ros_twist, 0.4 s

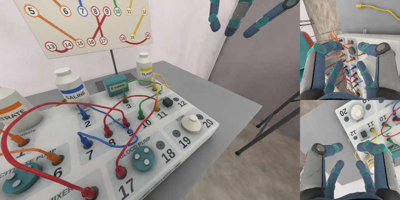R 389 -154 1058, 3 10 -99, 59 80 9, 40, tips 0 -26 123, 26 0 123, 0 27 123, -26 0 123. L 304 412 992, -69 -28 -66, 17 83 -53, 43, tips 0 28 123, 29 0 123, 0 -28 123, -29 0 123. Base. Head 0 41. Camera 161 0 1077, 75 0 -66, 0 -100 0

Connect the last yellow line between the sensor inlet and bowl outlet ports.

right_twist: {linear: {x: -0.002, y: 0.000, z: 0.001}, angular: {x: 0.00, y: 0.00, z: 0.00}}
right_gripper: {position: 0.040}
right_thumb: {thumb_x: 0.000, thumb_y: 0.000, thumb_z: 0.000}
right_index: {index_x: 0.000, index_y: 0.000, index_z: 0.000}
right_middle: {middle_x: 0.000, middle_y: 0.000, middle_z: 0.000}
right_ring: {ring_x: 0.000, ring_y: 0.000, ring_z: 0.000}
left_twist: {linear: {x: -0.004, y: 0.001, z: 0.002}, angular: {x: 0.00, y: 0.00, z: 0.00}}
left_gripper: {position: 0.043}
left_thumb: {thumb_x: 0.000, thumb_y: 0.000, thumb_z: 0.000}
left_index: {index_x: 0.000, index_y: 0.000, index_z: 0.000}
left_middle: {middle_x: 0.000, middle_y: 0.000, middle_z: 0.000}
left_ring: {ring_x: 0.000, ring_y: 0.000, ring_z: 0.000}
cmd_vel: {linear: {x: -0.090, y: -0.016}, angular: {z: 0.232}}
head: {pan: 0.00, tilt: 0.00}
